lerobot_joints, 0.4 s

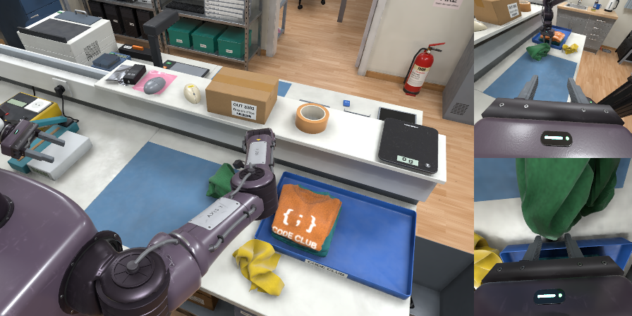R joints 79 18 -106 39 -69 7 24, 619 -231 53, 0 -1 -100, 100 0 0, 47. L joints 65 110 -83 113 -32 59 45, 377 339 301, 28 -86 -42, -95 -31 0, 59. Torso joints 859. Base. Camera -42 -437 975, 64 28 -72, 40 -92 -1
{"right_j1.pos": 78.6, "right_j2.pos": 18.2, "right_j3.pos": -105.9, "right_j4.pos": 39.5, "right_j5.pos": -69.0, "right_j6.pos": 7.4, "right_j7.pos": 24.2, "right_grip.pos": 42, "left_j1.pos": 65.0, "left_j2.pos": 110.0, "left_j3.pos": -82.6, "left_j4.pos": 112.8, "left_j5.pos": -32.0, "left_j6.pos": 58.7, "left_j7.pos": 44.7, "left_grip.pos": 54, "t1.pos": 858.9, "forward.pos": 0.0, "left.pos": 0.0, "turn_left.pos": 0.0}

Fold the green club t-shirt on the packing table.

{"right_j1.pos": 76.0, "right_j2.pos": 16.2, "right_j3.pos": -106.8, "right_j4.pos": 34.9, "right_j5.pos": -66.7, "right_j6.pos": 8.3, "right_j7.pos": 22.6, "right_grip.pos": 42, "left_j1.pos": 65.0, "left_j2.pos": 110.0, "left_j3.pos": -82.6, "left_j4.pos": 112.7, "left_j5.pos": -32.0, "left_j6.pos": 58.7, "left_j7.pos": 44.7, "left_grip.pos": 54, "t1.pos": 858.9, "forward.pos": 0.0, "left.pos": 0.0, "turn_left.pos": 0.0}
